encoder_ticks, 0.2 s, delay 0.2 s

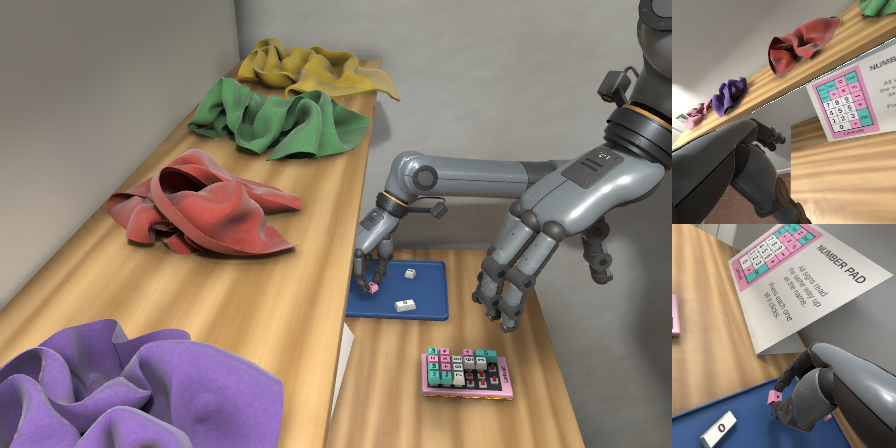R joints -10 40 19 95 57 -63 -28, 464 -540 61, 0 -1 -100, 98 20 0, 4, tips 17 31 123, 25 59 125, 6 44 73, -13 40 64. L joints 89 52 -59 109 -112 93 -107, 499 0 393, 0 0 -100, -100 0 0, 96, tips 17 13 122, 29 -106 123, 6 -107 125, -18 -107 121. Torso joints 727. Camera 825 399 715, -27 -84 -47, -95 32 -3
1937,2503,2261,3131,2700,1328,1726,4,17,31,123,25,59,125,6,44,73,-13,40,64,3057,2640,1382,3284,772,3104,826,96,17,13,122,29,-106,123,6,-107,125,-18,-107,121,727

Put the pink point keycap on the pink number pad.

1809,2486,2186,3378,2682,1265,1704,1,17,32,124,25,57,124,6,44,73,-13,40,64,3057,2641,1382,3285,772,3103,826,96,17,13,122,29,-106,123,6,-107,125,-18,-107,121,727
